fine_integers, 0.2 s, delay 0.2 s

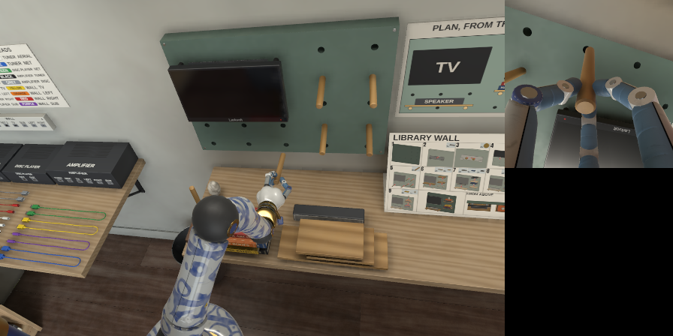R 639 -126 240, 97 1 -24, 4 98 22, 13, tips 0 -17 146, 11 7 146, -12 7 146. Base. Camera -135 -381 1186, 63 27 -73, 20 -96 -18
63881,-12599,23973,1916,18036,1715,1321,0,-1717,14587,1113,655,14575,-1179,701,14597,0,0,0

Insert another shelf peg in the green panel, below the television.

65867,-12943,19967,1175,15671,1431,15,0,225,13555,-1087,-745,13075,1021,-899,12997,5,2,2
